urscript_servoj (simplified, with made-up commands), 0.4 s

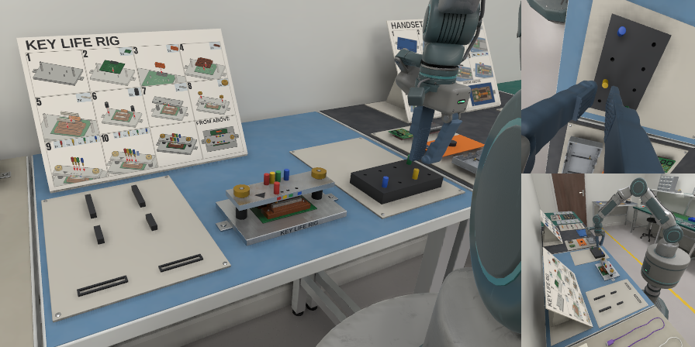R joints 20 43 94 1 44 48, 585 -205 71, 0 1 -100, 93 36 0, 17. Torso joints 172. Base. Camera -105 198 396, 88 -11 -45, -12 -99 2
servoj([0.3557, 0.7421, 1.6415, 0.0099, 0.7617, 0.8388])
rq_move(206)
set_torso([0.172])
set_base([0.000, 0.000, 0.0000])

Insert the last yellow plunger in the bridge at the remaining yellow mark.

servoj([0.3593, 0.7560, 1.6349, 0.0010, 0.7471, 0.8420])
set_base([0.000, 0.000, -0.0001])
